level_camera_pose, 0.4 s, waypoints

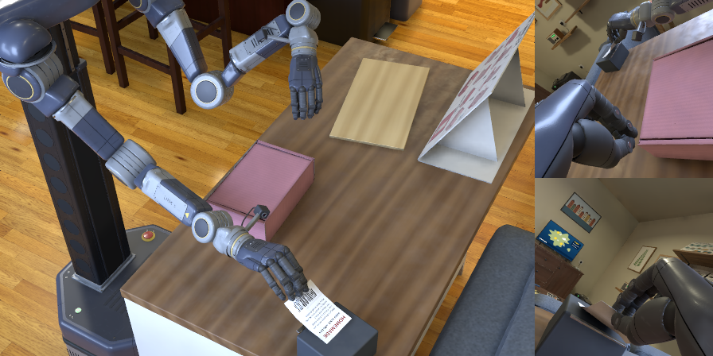R 16 1200 977, 59 58 -57, 41 -82 -40, 0, tips 16 41 124, 21 52 125, 4 51 125, -12 48 121, -28 49 109. L 28 1146 1468, -1 97 -24, 2 24 97, 0, tips 13 -40 124, 22 -49 125, 4 -50 125, -12 -51 122, -27 -53 109. Base. Camera 1320, -3 68 74, 100 4 0
R504800494559558443541418460000t500500500i500500500m500500500r500500500l500500500 L507786617499597476502524597000t500500500i500500500m500500500r500500500l500500500 B500500500

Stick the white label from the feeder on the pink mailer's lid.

R492778506559557443541418460000t501507497i500495498m499498498 Lt501497499i501499500r500499500
